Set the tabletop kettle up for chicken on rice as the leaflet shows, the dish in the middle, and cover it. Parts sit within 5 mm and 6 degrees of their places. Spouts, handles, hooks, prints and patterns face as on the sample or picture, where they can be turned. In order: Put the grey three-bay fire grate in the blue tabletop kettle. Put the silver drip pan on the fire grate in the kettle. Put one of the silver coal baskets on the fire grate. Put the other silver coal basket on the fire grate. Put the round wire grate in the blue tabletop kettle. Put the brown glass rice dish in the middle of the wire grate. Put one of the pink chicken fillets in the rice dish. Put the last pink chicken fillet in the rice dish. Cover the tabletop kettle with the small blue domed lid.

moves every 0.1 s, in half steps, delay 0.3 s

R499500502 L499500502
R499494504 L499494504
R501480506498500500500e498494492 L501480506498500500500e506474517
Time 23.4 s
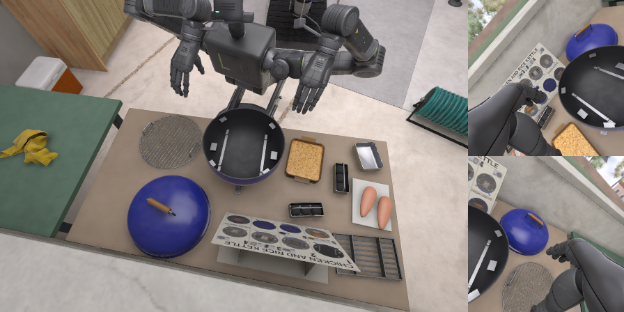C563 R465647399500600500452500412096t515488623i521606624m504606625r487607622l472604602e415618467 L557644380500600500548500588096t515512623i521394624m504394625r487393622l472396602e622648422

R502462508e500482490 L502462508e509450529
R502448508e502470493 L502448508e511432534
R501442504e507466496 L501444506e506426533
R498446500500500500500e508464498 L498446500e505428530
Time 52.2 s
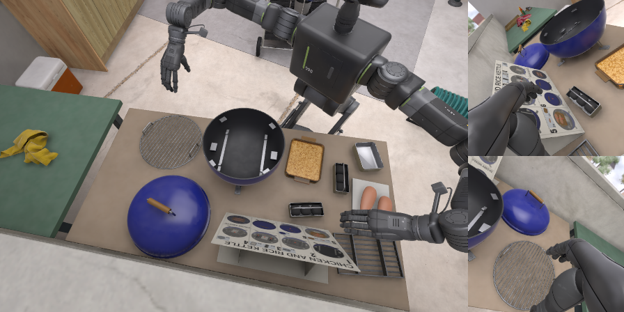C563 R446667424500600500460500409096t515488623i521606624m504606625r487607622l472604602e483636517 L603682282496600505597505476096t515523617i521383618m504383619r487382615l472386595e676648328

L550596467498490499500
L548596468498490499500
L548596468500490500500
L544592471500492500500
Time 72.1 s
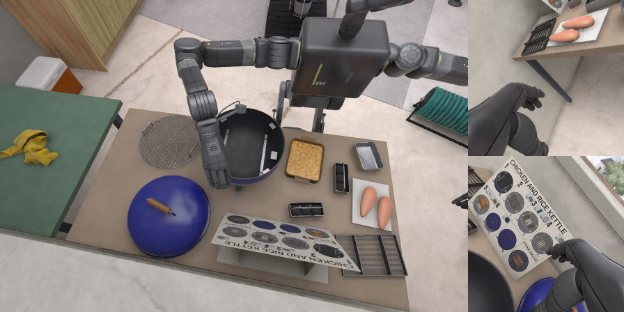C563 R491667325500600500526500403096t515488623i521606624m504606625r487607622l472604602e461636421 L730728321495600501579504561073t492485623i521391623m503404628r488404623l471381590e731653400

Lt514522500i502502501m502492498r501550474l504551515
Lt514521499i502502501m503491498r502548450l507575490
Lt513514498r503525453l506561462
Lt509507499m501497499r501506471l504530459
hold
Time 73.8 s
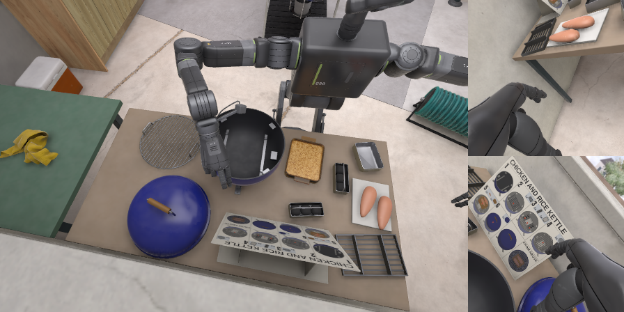C563 R491667326500600500526500403096t515488623i523606624m506606625r491540569l478538562e461636421 L730728321495600501579504561096t515513623i524394624m506394625r490460566l479461560e731653400

R545520483499486506500t500511501i500486501m500488500l500501498 L458498471495510495500t500489501i500512501m500512500
R569530473498480509500t500513500i500488500m500488500 L435496454492514492500t500487500i500512500m500512500
R586538466497474511500t500512500i500489500m500488500 L416496442491516490500t500488500i500511500m500512500
R596542464497472511500t500513500i500489500m500488500 L408494436491518490500t500487500i500511500m500512500
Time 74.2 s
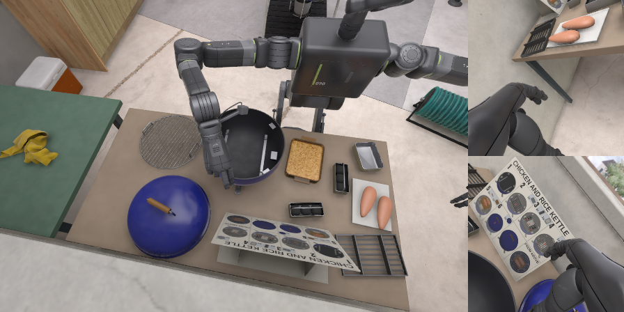C563 R495668324498600500530501405083t515497624i524593626m506597625r490540566l479539559e461635418 L726727318496600499581503559085t515504624i524404626m506403625r490460566l479461560e730653399

R600546463497470511500t500513500i500489500m501488500e528482429 L404494435489518490500t500486500i500512500m500512500
R602546463495470512500t500512500i500488500m501488500e533486424 L403494433487518491500t500487500i500512500m500512500
R602544463493470512500t500510500i500488500m500488500e537488425 L404494435487518489500t500490500i500512500m500512500
R603544465495472512500t500509500i500494500m500488500 L404494435487520489500t500491500i500512500m500512500
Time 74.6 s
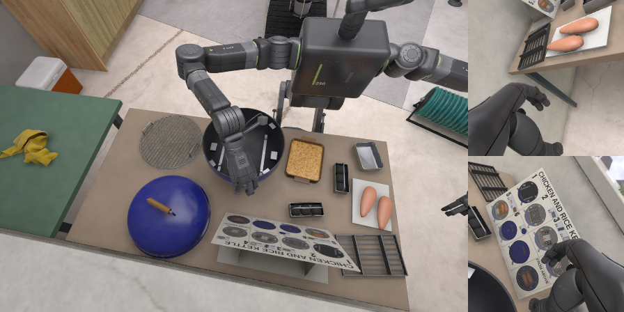C563 R516678316490599497550502413050t515514624i524577626m506580625r490540566l479539559e466633406 L706726304504600492588501547051t515486624i524420626m506420625r490460566l479461560e727656391

R598544464494472510500t500508500i500495500m500495500 L404494435487520491500t500492500i500506500m500505500
R600544463492470510500t500503500m500495500 L404492435488520493500t500498500i500504500m500504500e457508434
R600544463492470510500t500503500m500498500 L404494435488518493500t500497500m500502500
R601544465490470511500t500503499i500497499m500497499 L406494437485518491500t500498499i500503499m500503499l500500499
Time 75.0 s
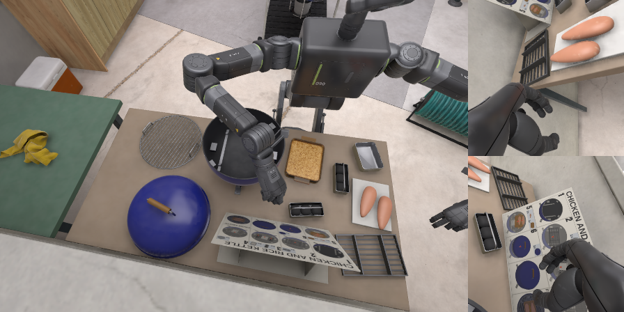C563 R534685309483598491564504423030t515524624i524569626m506569625r490540566l479539559e474632390 L689725292509598484593498536029t515476624i524432626m506432626r490460566l479461560e721659379

R599544466490472509500t500501500i500499500m500499500e564514433 L406494437485518491500t500499500i500501500m500501500
R599544466490470509500t500501500e569514436 L406492437486518493500t500499500
R599544466489470507500i500501500e574518439 L404494437486520493500
R601546465489470507500e575524445 L406494437484520494500
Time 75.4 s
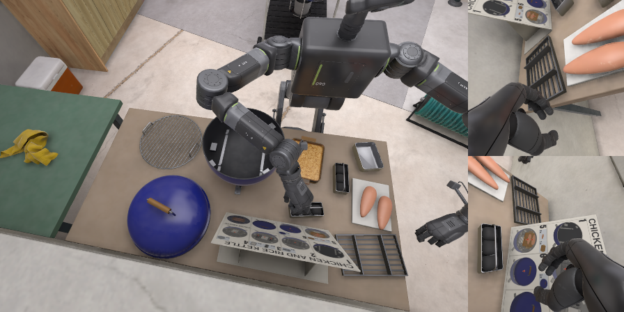C563 R554694301479596481578505438023t515527624i524565625m506566625r490540566l479539559e486634375 L670724278511596474597495524024t515473624i524435625m506434625r490460566l479461559e711661366

R599542466489472507500 L409492438484518494500
R599544467489470507500 L414496443486516495500
R599544466487470507500 L426502452489514497500
R597544466487470505500 L451514469491510498500
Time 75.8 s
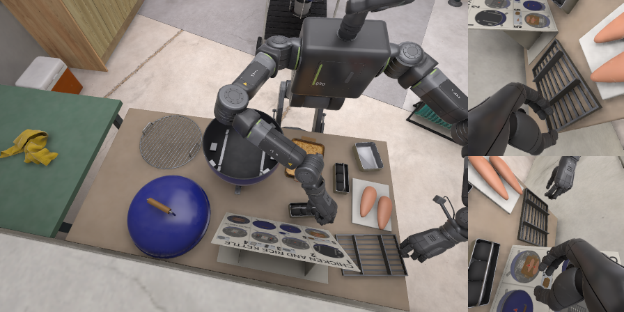C563 R577705292479593470590506458024t515527624i524566625m506566625r490540566l479539559e502639363 L649722263511592462599492510024t515473624i524434626m506434626r490460566l479461559e695663353

R599542466487470505500e593542469 L476522485
R597542466486472503500e597542474 L493516498498502499500
R597542466486472503500
R591542467486472503500
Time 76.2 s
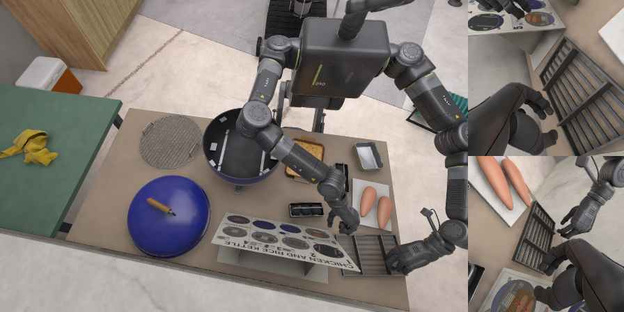C563 R594712285482590460596508475024t515527624i524566625m506566625r490540566l479539559e520647356 L641725257510590457599491505024t515473624i524434626m506434626r490460566l479461559e683665347

R576542473488476503500e585574502
R548540484492484500500e558568509
R519536493e531552511
R503518497e514524505
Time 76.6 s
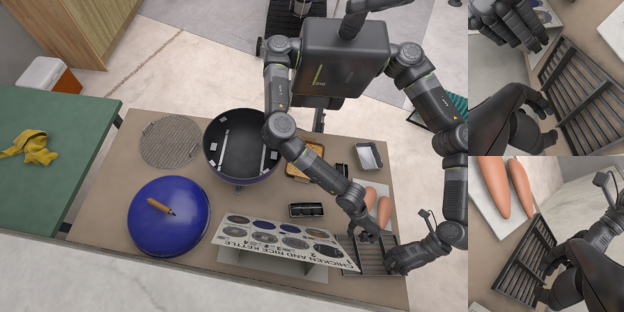C563 R613721278488586450599509492024t515527624i524566625m506566625r490540566l479539559e540659354 L641726256510590457599491504024t515473624i524434626m506434626r490460566l479461559e683666347

hold
L498500500
hold
hold
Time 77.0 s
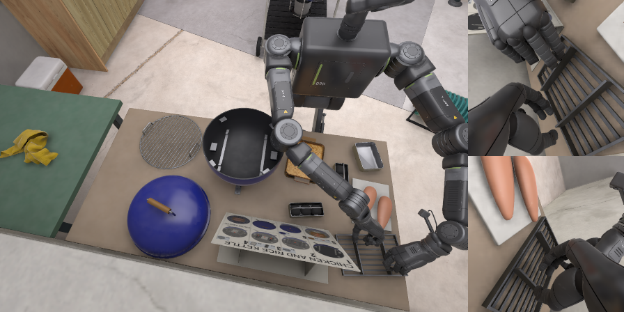C563 R616726277490585448600508495024t515527624i524566625m506566625r490540566l479539559e544666355 L641726256510590457599491504024t515473624i524434626m506434626r490460566l479461559e683666347

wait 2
R499498502
L499498504
R497498505
hold
R499498502
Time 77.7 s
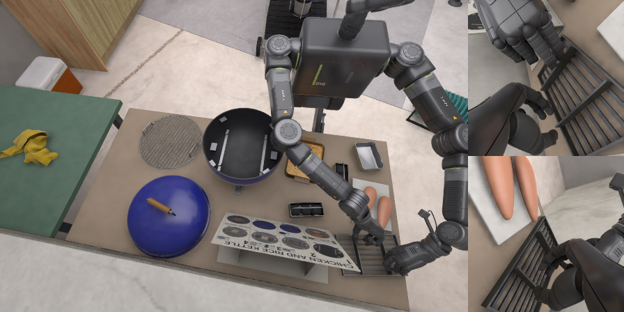C563 R616725277490585448600508495024t515527624i524566625m506566625r490540566l479539559e544665355 L641726256510590457599491504024t515473624i524434626m506434626r490460566l479461559e682666347

hold
R500500502
R500514502 L498512500
R500530502500502500500 L496528501
R499540502 L494540501
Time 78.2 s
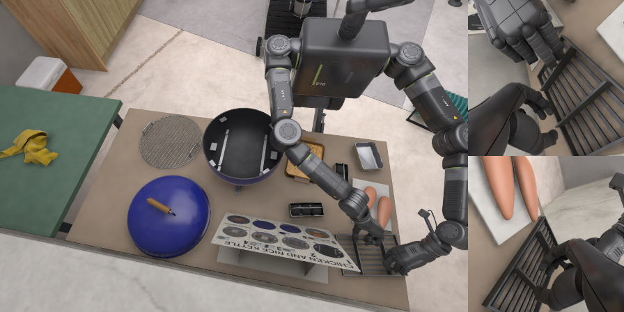C563 R616726277490585448600508495024t515527624i524566625m506566625r490540566l479539559e543665355 L641726257510590457599491505024t515473624i524434626m506434626r490460566l479461559e683666348

R499540502 L496540501
R499534502 L499534502
R499528502 L499526502
R499516502 L500516502
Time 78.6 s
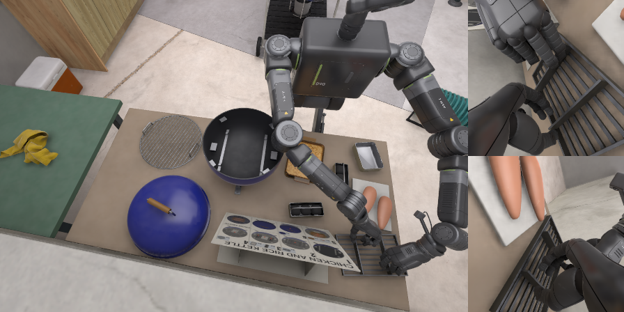C563 R616733278490585448599508494024t515527624i524566625m506566625r490540566l479539559e545669356 L640733256510590457599491505024t515473624i524434626m506434626r490460566l479461559e680669347

hold
Li500499500
hold
hold
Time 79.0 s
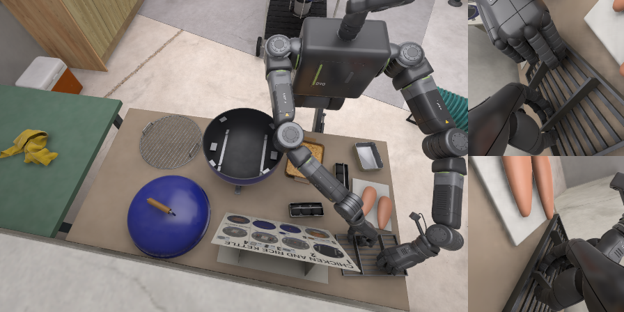C563 R616736278490585448599508494024t515527624i524566625m506566625r490540566l479539559e547672357 L640736256510590457599491505024t515473624i523434625m506434626r490460566l479461559e678671347

Rt500504500i500496500m500495500 Lt500496500i500504500m500505500
Rt500505500
Ri500495500m500494500 Lt500496500i500505500m500506500
Rt500504500i500495500m500494500 Lt500496500i500505500m500506500
Rt500504500i500495500m500494500 Lt500496500i500505500m500506500
Rt500504500i500495500m500494500 Lt500496500i500505500m500506500
Rt500504500i500495500m500494500 Lt500496500i500505500m500506500
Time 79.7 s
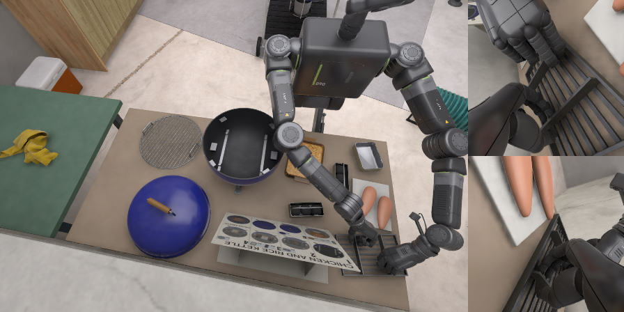C563 R616736278490585448599508494014t515532624i524561625m506560626r490540566l479539559e547672357 L640736256510590457599491505014t515469624i523439625m506439626r490460566l479461559e678671347

Rt500504500i500495500m500495500 Lt500496500i500505500m500505499
Rt500504500i500495500m500499499 Lt500496500i500505500m500501499
Rt500508497i499496498m499495497 Lt500499500i500503500m500502499
Rt502520492i497492496m499489494r500500497l500500498 Lt501490497i499505498m499507497r500499499
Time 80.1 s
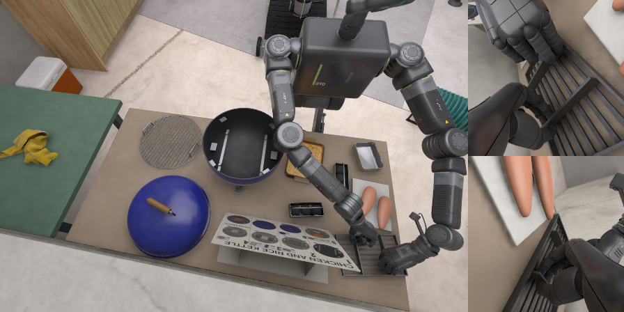C563 R616736278490585448599508494003t515536624i524555625m507553626r490540566l479539559e547672357 L640736256510590457599491504003t515464624i523445626m506446626r490460566l479461559e678671347

Rt503530485i496487493m498484491 Lt502479491i497510495m499513494r500500497l500500498
Rm498484491r500500497l501500497 Lt504469484i496515492m499516491l501500497
Rt504529486i497486494m497483491r500500497 Lr500500497
Rl501501498 Li497516493m499517491r500500497l501499497
